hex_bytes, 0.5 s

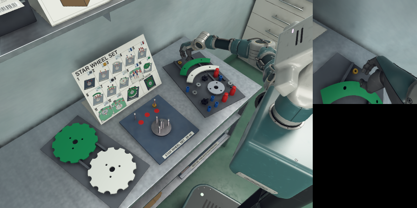R 179 981 1069, 0 100 0, -50 0 87, 19, tips 16 31 123, 23 65 124, 6 65 124, -10 40 65, -21 39 59. Base. Camera 1812, 0 80 59, 100 -1 0

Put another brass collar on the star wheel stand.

8E78C48B47F97FD85CB607F37AF82080C83281180082381D8017FF80F800800800800800800
